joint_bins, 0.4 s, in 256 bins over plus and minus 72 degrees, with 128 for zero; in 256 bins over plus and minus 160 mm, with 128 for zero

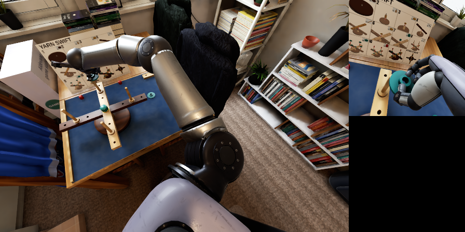R joints 112 26 49 65 81 53 -76, 704 -184 233, 27 23 -93, 63 -78 -1, 8, tips 15 24 90, 15 53 92, 5 37 56, -9 35 50. Torso joints 750. Base. Head -52 59. Camera 94 -54 667, 32 -40 -86, -78 -62 0

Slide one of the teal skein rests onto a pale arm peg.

122 124 131 117 131 124 118 0 128 128 128 128 128 128 128 128 128 128 128 128 128 128 128 128 128 128
